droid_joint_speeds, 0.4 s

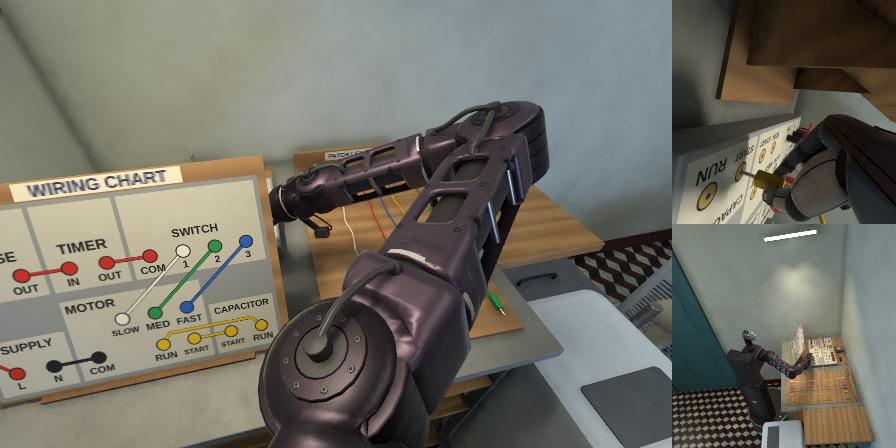R joints 70 123 -98 119 -18 9 33, 325 -490 75, 64 -50 -59, 60 80 -2, 1, tips 14 29 104, 13 50 105, 5 37 54, -9 36 48, -18 34 44. Torso joints 577. Base. Head -80 42. Camera 63 -86 484, 13 -73 -67, -98 -17 0

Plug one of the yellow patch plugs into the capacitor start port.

[0.07, -0.02, -0.09, -0.02, -0.01, -0.01, -0.04, 1.00, 0.000, 0.000, 0.000, 0.000, 0.000, 0.000, 0.000, 0.000, 0.000, 0.000, 0.000, 0.000, 0.000, 0.000, 0.000, 0.000, 0.000, 0.000, 0.000, 0.00, 0.00]
